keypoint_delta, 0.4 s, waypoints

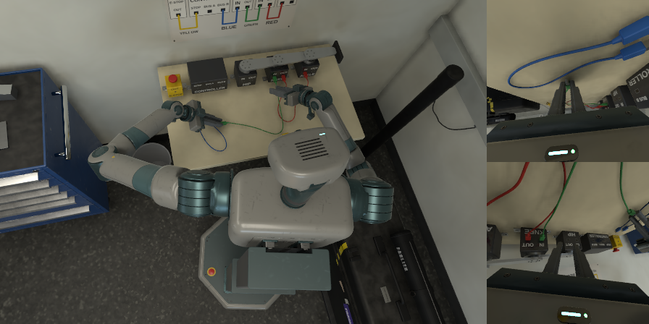R 248 1276 824, -58 60 55, -80 -27 -54, 28. L 4 1374 700, 72 68 15, -20 -1 98, 12. Base. Camera 1395, 8 93 35, 100 -8 0

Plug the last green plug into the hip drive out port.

R501473493418494406452466390 L500497500502500489497500512 B500500500
